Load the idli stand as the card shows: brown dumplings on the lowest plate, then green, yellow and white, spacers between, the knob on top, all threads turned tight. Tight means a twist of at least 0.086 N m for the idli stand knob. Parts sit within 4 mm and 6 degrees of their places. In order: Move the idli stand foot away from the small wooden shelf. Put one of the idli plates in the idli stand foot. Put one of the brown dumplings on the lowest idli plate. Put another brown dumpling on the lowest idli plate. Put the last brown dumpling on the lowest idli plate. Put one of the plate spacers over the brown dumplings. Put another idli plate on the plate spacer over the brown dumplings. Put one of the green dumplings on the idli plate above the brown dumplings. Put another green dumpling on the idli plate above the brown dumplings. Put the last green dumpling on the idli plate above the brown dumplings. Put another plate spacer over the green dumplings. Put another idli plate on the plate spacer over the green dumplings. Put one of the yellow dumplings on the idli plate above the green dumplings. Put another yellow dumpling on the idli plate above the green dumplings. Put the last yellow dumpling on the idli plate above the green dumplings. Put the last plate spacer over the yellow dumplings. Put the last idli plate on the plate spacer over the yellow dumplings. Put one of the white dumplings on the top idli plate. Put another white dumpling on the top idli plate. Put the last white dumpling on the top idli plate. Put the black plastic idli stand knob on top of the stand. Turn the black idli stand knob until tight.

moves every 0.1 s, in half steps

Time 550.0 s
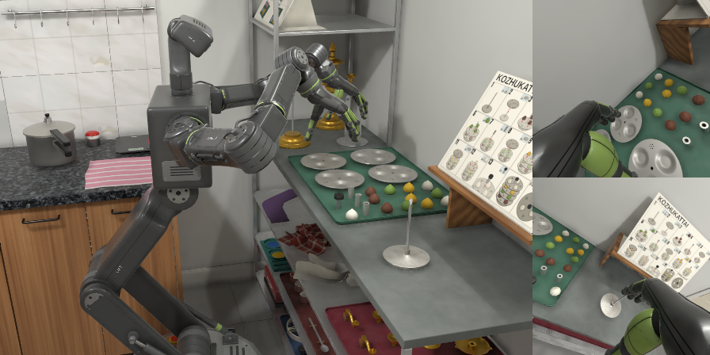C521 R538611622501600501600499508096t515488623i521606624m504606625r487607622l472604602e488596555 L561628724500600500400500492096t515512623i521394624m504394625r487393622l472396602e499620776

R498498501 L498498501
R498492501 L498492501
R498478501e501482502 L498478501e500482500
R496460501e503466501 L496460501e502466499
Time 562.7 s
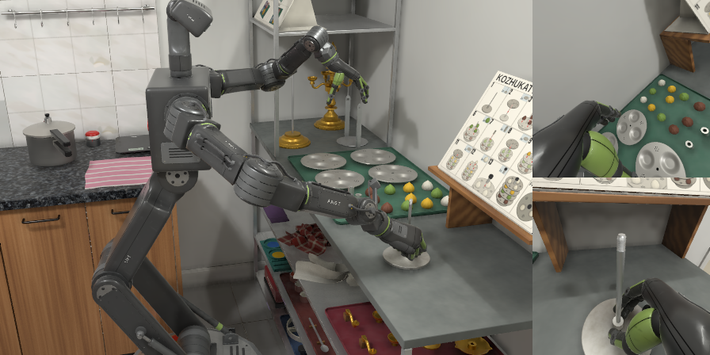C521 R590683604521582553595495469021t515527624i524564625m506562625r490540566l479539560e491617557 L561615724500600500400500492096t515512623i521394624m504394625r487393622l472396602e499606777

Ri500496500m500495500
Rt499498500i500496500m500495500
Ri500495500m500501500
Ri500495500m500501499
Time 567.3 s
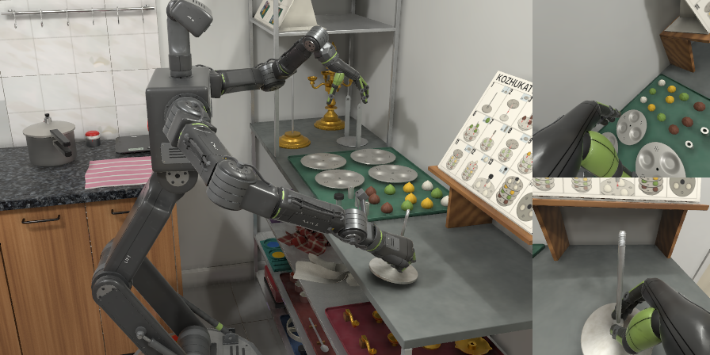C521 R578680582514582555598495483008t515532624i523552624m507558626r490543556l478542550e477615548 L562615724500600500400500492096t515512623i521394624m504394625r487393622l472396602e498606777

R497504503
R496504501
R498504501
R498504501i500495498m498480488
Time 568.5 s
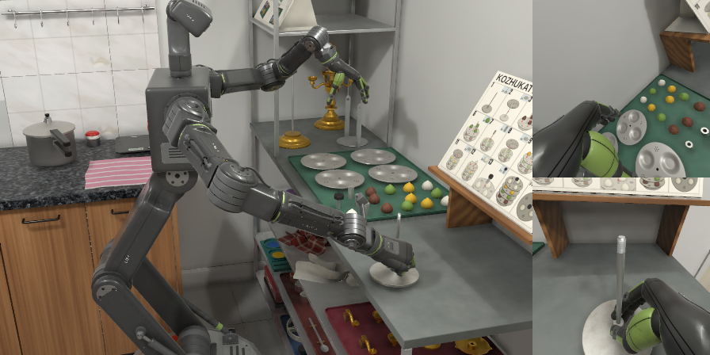C521 R578683582514582555598494483007t515532624i523551624m504557625r490543556l478542550e478616549 L562615724500600500400500492096t515512623i521394624m504394625r487393622l472396602e499606776

hold
hold
R498500501t502514496i500499500m501491496
Rt500499500i500499500m500499500
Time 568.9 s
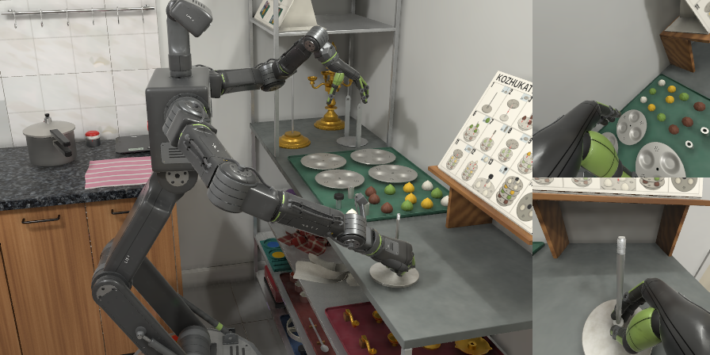C521 R578683582514582555598494483008t515531624i523551624m505557625r490543556l478542550e478616549 L561615724500600500400500492096t515512623i521394624m504394625r487393622l472396602e499606777

Rt500498500i500502500m500502500
Rt500497500i500505500m499504500
Rt500492500i501513501m500511500r500499502l500499501
Rt500488500i501518501m501515500r500498506l501498505
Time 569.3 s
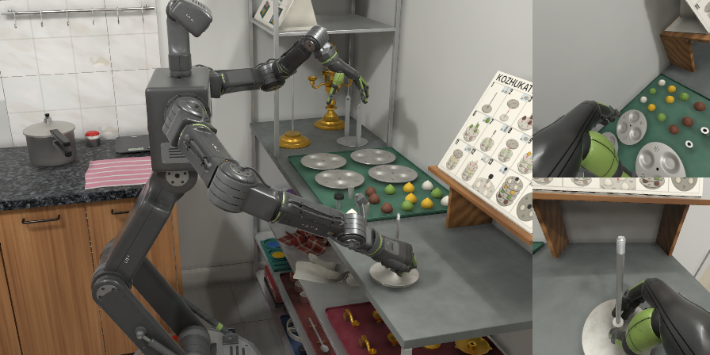C521 R578683582514582555598495483022t515525624i524559625m504564625r490542557l478541551e478616549 L561615724500600500400500492096t515512623i521394624m504394625r487393622l472396602e499606777

Rt500493500i501523500m502511500r500498506l500498504
Ri499511500r500497504l501498506
Rt500501500i499503500r500500504
Rl501499504
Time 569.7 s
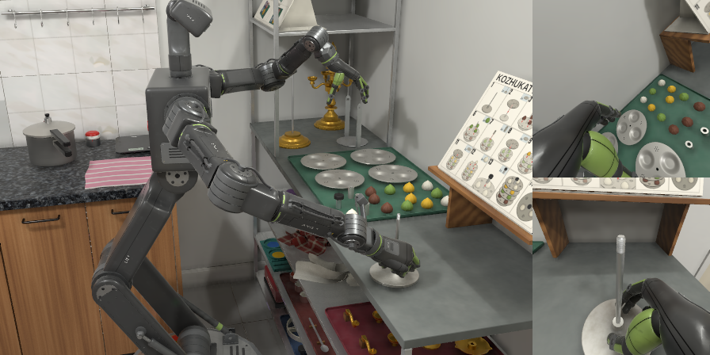C521 R578683582514582555598495483038t515520624i523573625m506573625r490540563l479539558e478617549 L561615724500600500400500492096t515512623i521394624m504394625r487393622l472396602e499606777

Rr500501503
hold
Rr500500502
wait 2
R495480493 L486500514499504498500
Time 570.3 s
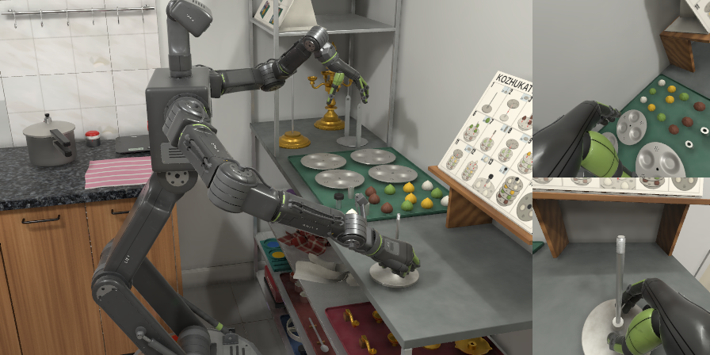C521 R578683582514582555598495483037t515521624i523572625m506573625r490540566l479539559e478616549 L561615724500600500400500492096t515512623i521394624m504394625r487393622l472396602e499606777

R493460481 L470504527499510498500
R490434468 L451506545499516498500
R484420463498498501500t500505500i500497500m500496500 L434508558499522496500
R467428481494492500500 L425510566498526494500
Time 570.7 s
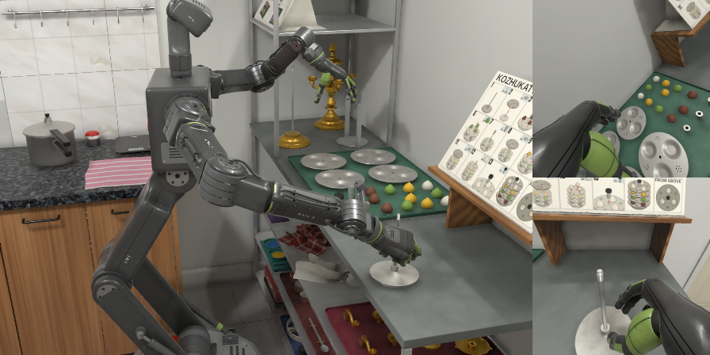C521 R575669575513583554599495484033t515523624i523571625m506571625r490540566l479539559e473612546 L551617734503600499400503505096t515512623i521394624m504394625r487393622l472396602e489610787

R451442506489484498500i500497500m500496500 L421510567499530496500
R434458530485474495500i500500501m501500500 L418508564497532497500
R421468546483470494500t501510498i500496500m500496499r500500498l500501499 L416506560496532495500
R416472554480468493500t501503500i500499500m500499500r500500499l500501500 L414506559496532495500
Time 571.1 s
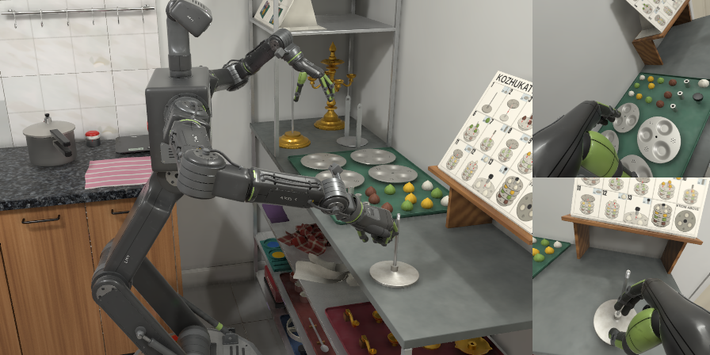C521 R560662581507589546599490503023t515530624i523568625m506567625r490540565l479539559e462606542 L533619747507600496404508528096t515512623i521394624m504394625r487393622l472396602e464612802

R416472554480468493500t501510498i500495499m500494499r500500498l500501499 L410504556499532496500
R416472554481468495500t500495501i501500500m500501501r500500501l500500501 L408500551499530496500
R416472554481468495500 L408498546496526495500
R418474553481468495500 L406494541496520495500e328390477
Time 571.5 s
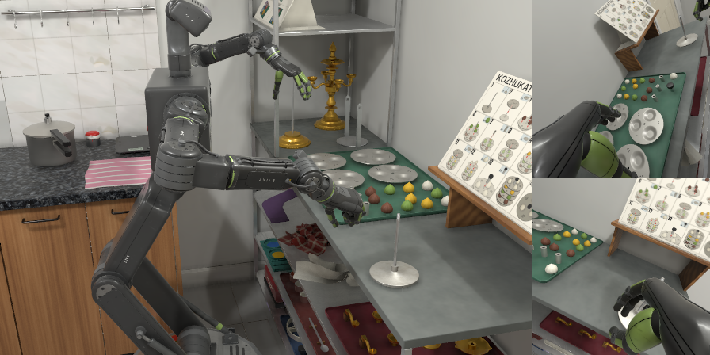C521 R542657593503595532595488528025t515528624i524567625m506567625r490540566l479539559e451601540 L514619758509599494413511548096t515512623i521394624m504394625r487393622l472396602e429597808

R423476549483470494500i500501500 L404492535496514495500
R439480536487476494500 L401488527496512495500
R459486527490482497500 L401488521497514497500
R482494514 L406486513497514499500
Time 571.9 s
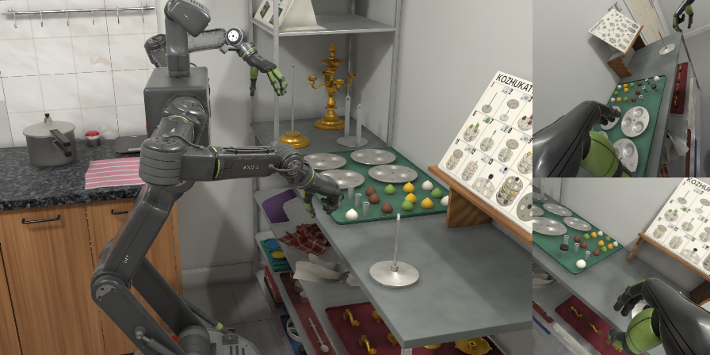C521 R530653599502597523589488543027t515526624i524568625m506567625r490540566l479539560e444598540 L493617763512599491419515556096t515512623i521394624m504394625r487393622l472396602e399585797

L417486506497512499500
L436488501499510498500
R502500499 L459490499500508500500
L481494501
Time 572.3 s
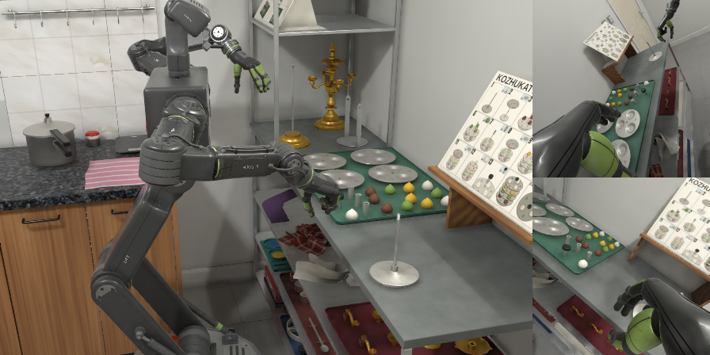C521 R530653599502597523589488544027t515526624i524568625m506567625r490540566l479539560e444598540 L481614763514599490423517561096t515512623i521394624m504394625r487393622l472396602e385589789

hold
hold
hold
hold
L500500500
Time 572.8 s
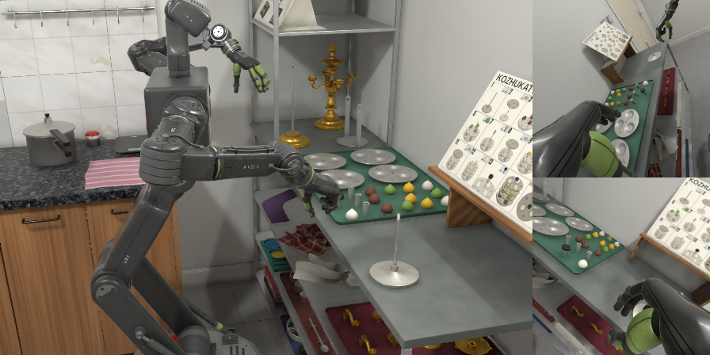C521 R530653599501597523589488544027t515526624i524568625m506567625r490540566l479539560e444598540 L481615764513599490423516561096t515512623i521394624m504394625r487393622l472396602e385589789

R502500499
hold
R503500501
R503500501
hold
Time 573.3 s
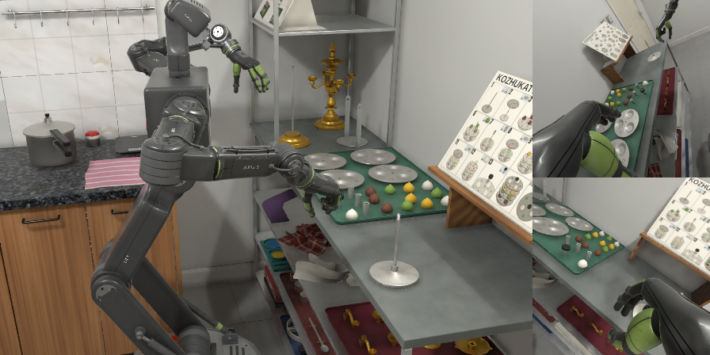C521 R531653599501597523589488544027t515526624i524568625m506567625r490540566l479539560e444598540 L480615763513599490422516561096t515512623i521394624m504394625r487393622l472396602e385589789

hold
B501501503
B506503513
B512506528
B517510543
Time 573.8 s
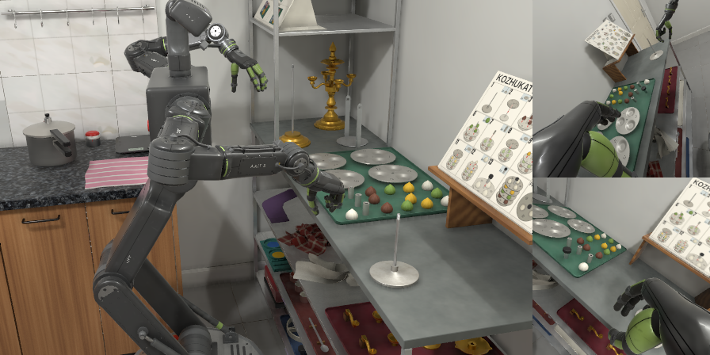C521 R535653604501597524587488547027t515526624i524568625m506567625r490540566l479539560e452598542 L478614766513599491420516558096t515512623i521394624m504394625r487393622l472396602e383589789

B522513555
B526516564
B528517570
B529518573
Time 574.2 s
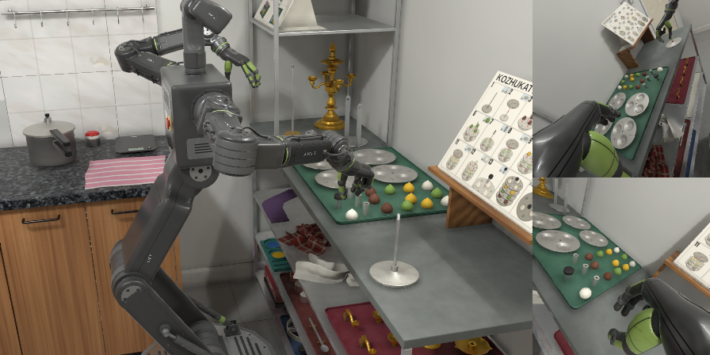C521 R557654633496597523577488562027t515526624i524568625m506567625r490540566l479539560e485598556 L471615782514599493411516542096t515512623i521394624m504394625r487393622l472396602e372589786

B529518574
B528518570
B525516563
B521513553
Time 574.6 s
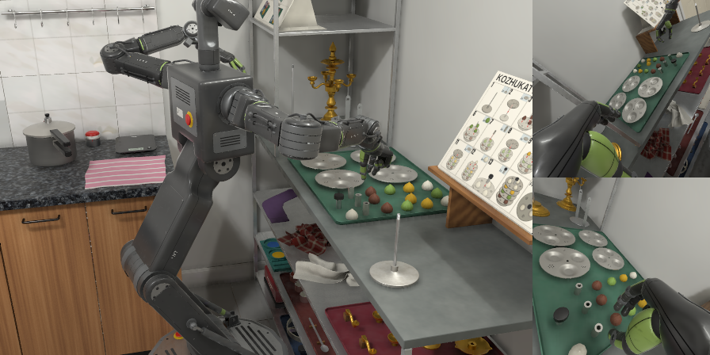C521 R572654665492597522564488576027t515526624i524568625m506567625r490540566l479539560e519598579 L460615795515599496404516525096t515512623i521394624m504394625r487393622l472396602e361589780

B517510542
B512506528
B505503513
hold
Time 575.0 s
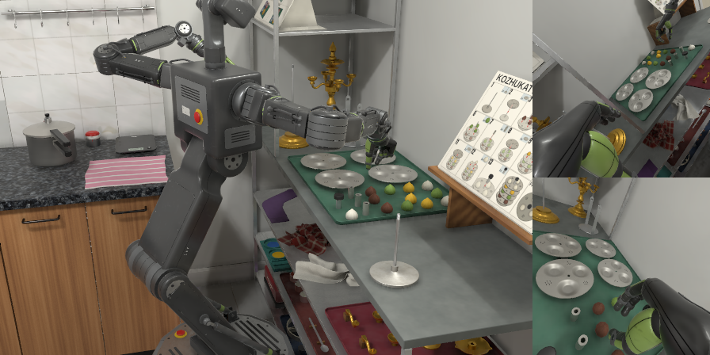C521 R578654686489597521556489582027t515526624i524568625m506567625r490540566l479539560e532598591 L452615803516599498402516514096t515512623i521394624m504394625r487393622l472396602e357589777

hold
hold
hold
hold
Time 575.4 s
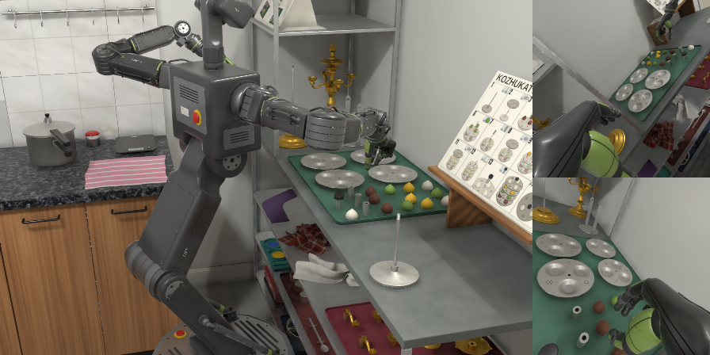C521 R577653685490597521556488582027t515526624i524568625m506567625r490540566l479539560e532598590 L452615802516599498402516514096t515512623i521394624m504394625r487393622l472396602e357589777

hold
hold
hold
R492504514499490498500
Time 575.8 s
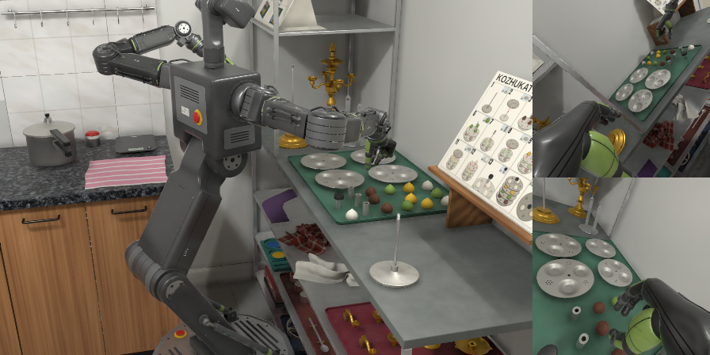C521 R577653685490597521556488582027t515526624i524568625m506567625r490540566l479539560e532598591 L452615802516599498402516514096t515512623i521394624m504394625r487393622l472396602e357589777

R485510527497480497500
R478516538494472496500
R477518545493466494500
R476518548495464493500
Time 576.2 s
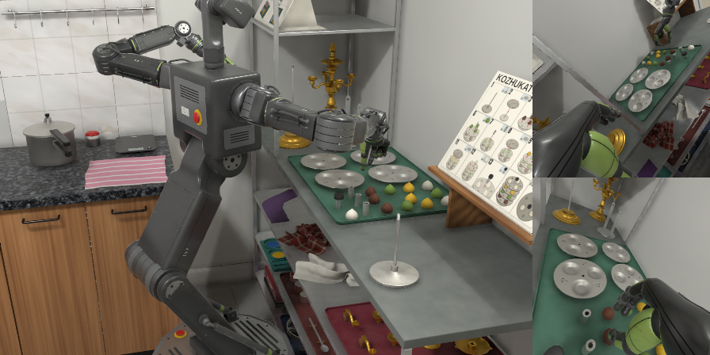C521 R573657692489598515538490592027t515526624i524568625m506567625r490540566l479539560e539601595 L452615802516599498402516514096t515512623i521394624m504394625r487393622l472396602e357589777

R474518549495464493500
R471520548495464493500
R473520547495464493500
R473518547493464494500
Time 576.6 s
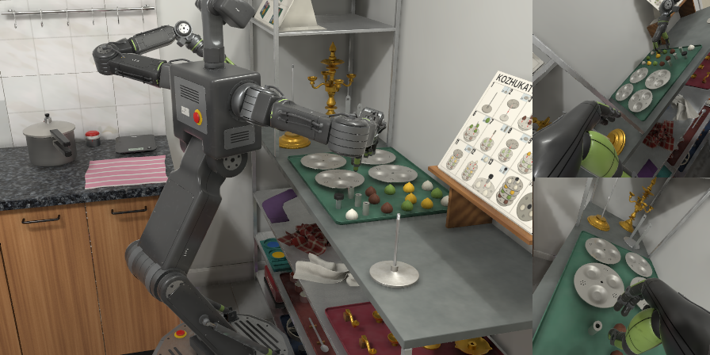C521 R567661702491599509512492599027t515526624i524568625m506567625r490540566l479539560e548606603 L452615802516599498402516514096t515512623i521394624m504394625r487393622l472396602e357589777

R473518547493464494500
R473518547495464493500
R473520547495464493500
R471520548495464493500
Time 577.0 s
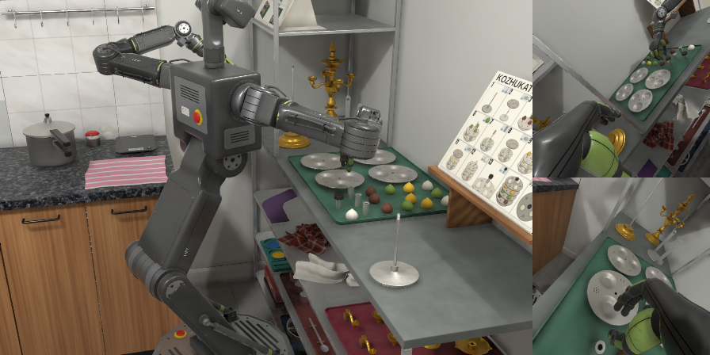C521 R562665712495600502485497599027t515526624i524568625m506567625r490540566l479539560e557612614 L452615802516599498402516514096t515512623i521394624m504394625r487393622l472396602e357589777

R473518547495466493500e535518564
R472518545493466494500e533514564
R472518545493464494500e530516568
R471520546495464493500e527516569
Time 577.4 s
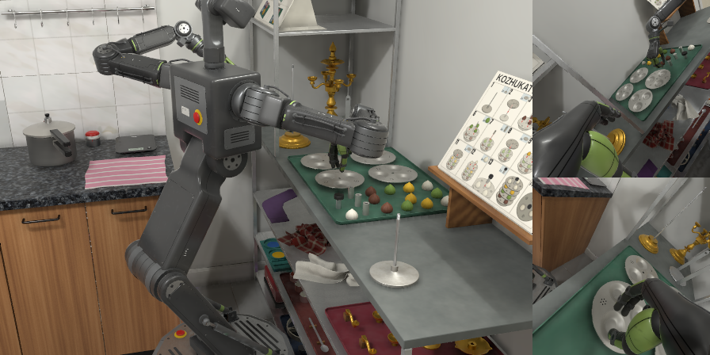C521 R556670722499600497459503591027t515526624i524568625m506567625r490540566l479539560e564616628 L452615803516599498402516514096t515512623i521394624m504394625r487393622l472396602e357589777

R472518545495464493500e523516570
R472518545495464493500
R472518545496464495500
R472518545495466493500
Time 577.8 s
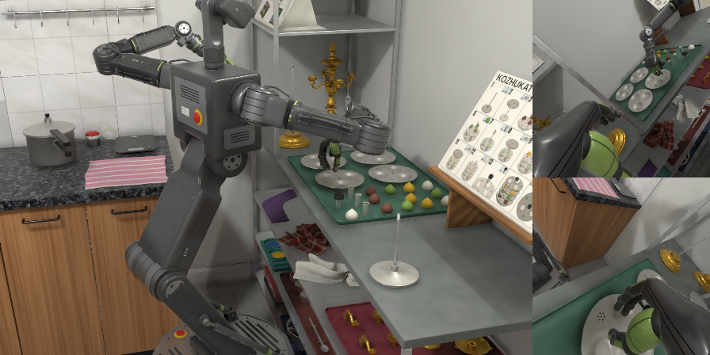C521 R550674732505600494437508577027t515526624i524568625m506567625r490540566l479539560e568620644 L452615803516599498402516514096t515512623i521394624m504394625r487393622l472396602e357589777

R470518544495466493500
R472518543495464493500
R472518543493464494500
R476514537496470495500
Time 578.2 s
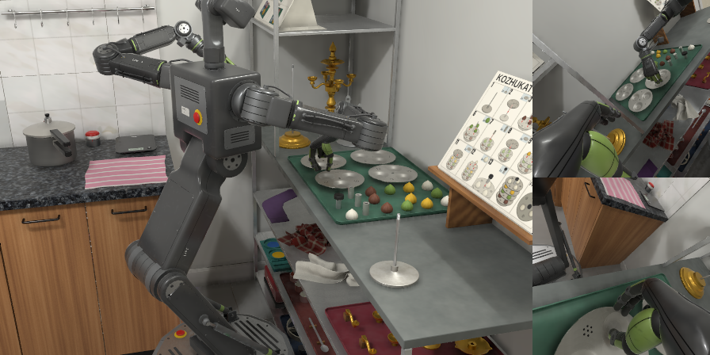C521 R544678742512599491419515557027t515526624i524568625m506567625r490540566l479539560e569623661 L452615803516599498402516514096t515512623i521394624m504394625r487393622l472396602e357589777

R482512526497478497500
R490506513499488496500
hold
hold
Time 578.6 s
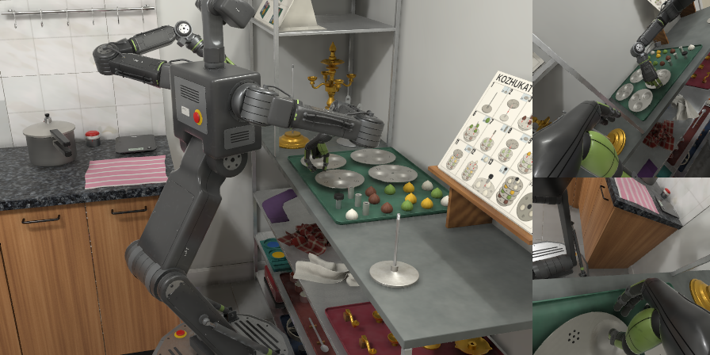C521 R542680746516598491414518548027t515526624i524568625m506567625r490540566l479539560e569623668 L452615803516599498402516514096t515512623i521394624m504394625r487393622l472396602e357589777

hold
hold
hold
hold
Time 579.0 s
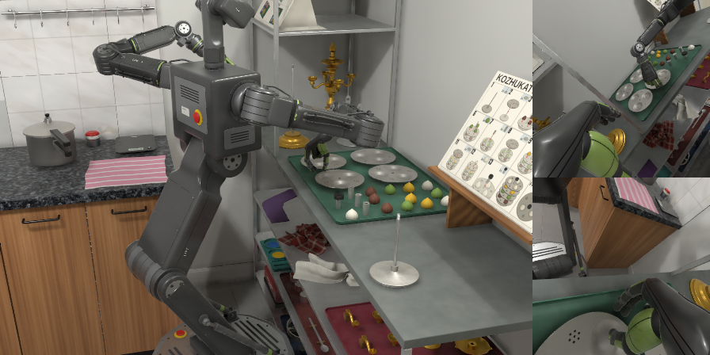C521 R542680746516598491414518548027t515526624i524568625m506567625r490540566l479539560e569623668 L452615803516599498402516514096t515512623i521394624m504394625r487393622l472396602e357589777

R500498496
hold
hold
hold
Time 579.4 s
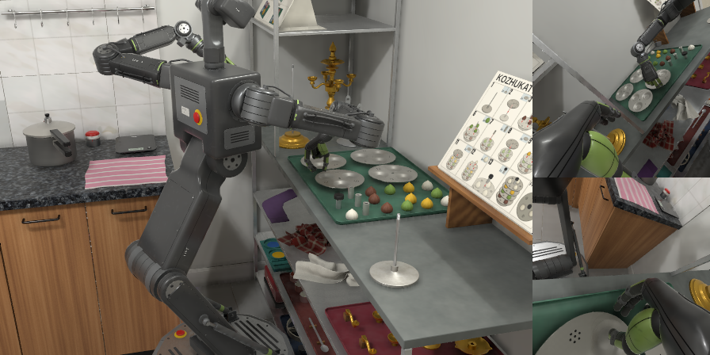C521 R542680745516598491414518548027t515526624i524568625m506567625r490540566l479539560e569623667 L452615803516599498402516514096t515512623i521394624m504394625r487393622l472396602e357589777

R499500498
R500504500501500502500
R503506501
R504508500
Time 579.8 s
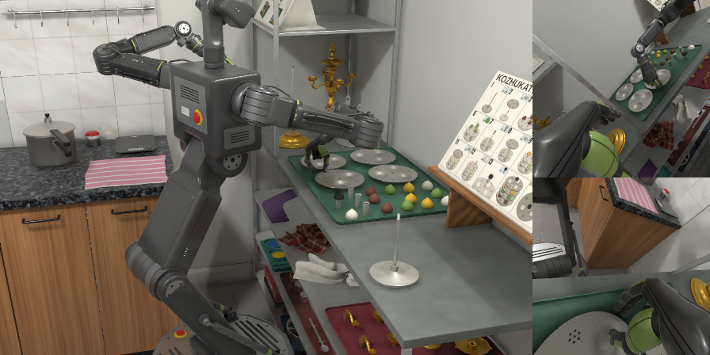C521 R542681746515599491414517549027t515526624i524568625m506567625r490540566l479539560e568624668 L452615803516599498402516514096t515512623i521394624m504394625r487393622l472396602e357589777

R503508501
R502510499
R499510498
R499510498
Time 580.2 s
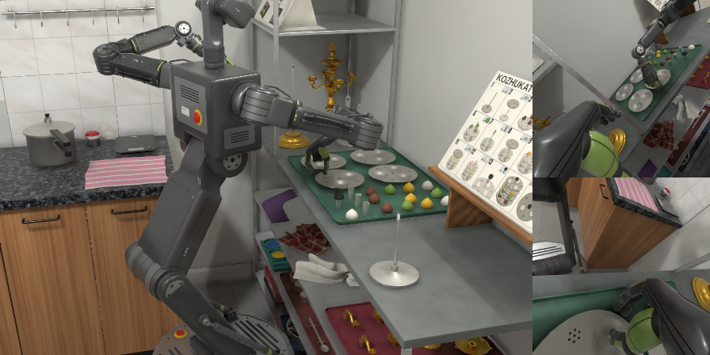C521 R542684746515599491414517548027t515526624i524568625m506567625r490540566l479539560e568625668 L452615803516599498402516514096t515512623i521394624m504394625r487393622l472396602e357589777

R499508498
R501508497
R501508497
R499508498e501496502
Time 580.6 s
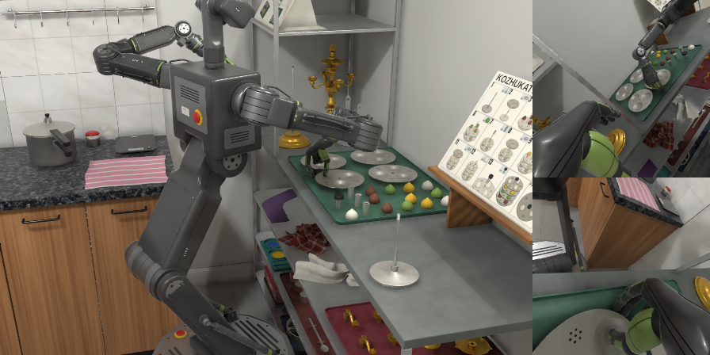C521 R542686746515599491414517549027t515526624i524568625m506567625r490540566l479539560e568626668 L452615803516599498402516514096t515512623i521394624m504394625r487393622l472396602e357589777

R499508498
R499506498
R499508496
R501498497
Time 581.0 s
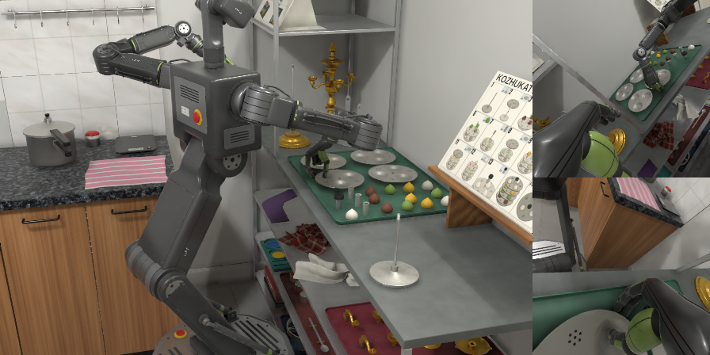C521 R542687746515599492414517549025t515526624i524566625m506566625r490540566l479539560e568626668 L452615803516599498402516514096t515512623i521394624m504394625r487393622l472396602e357589777

Ri500501501
hold
hold
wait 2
R499498498492500486500
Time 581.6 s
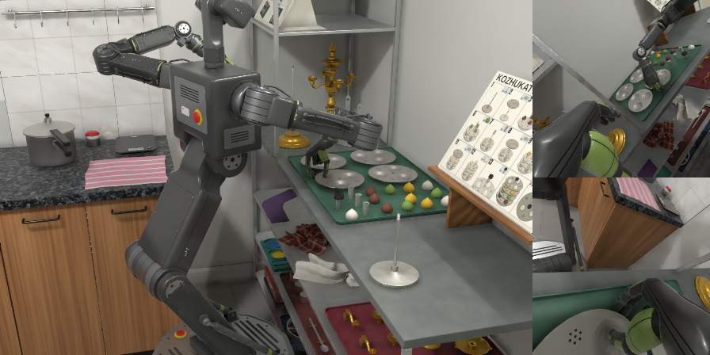C521 R542686746515599491414517548027t515526624i524567625m506567625r490540566l479539560e568626668 L452615803516599498402516514096t515512623i521394624m504394625r487393622l472396602e357589777

R497494499485500473500
R498494501481500467500
R496494501480500465500
R494492502482500464500
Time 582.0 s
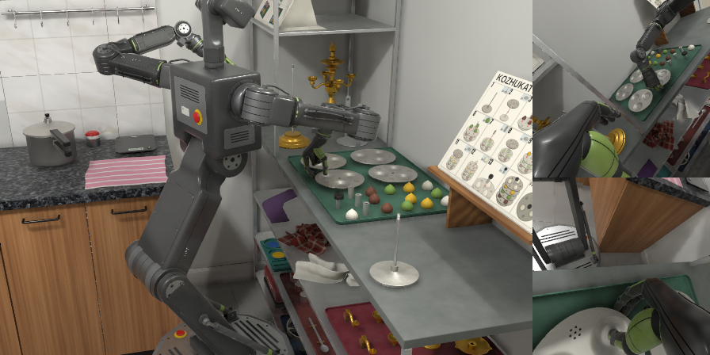C521 R542685746536591479421541545027t515526624i524567626m506568625r490540566l479539560e568621678 L452615803516599498402516514096t515512623i521394624m504394625r487393622l472396602e357589777

R494490502482500464500
R494488500480498465500
R494488500480498465500
R496486501482500464500e476474565
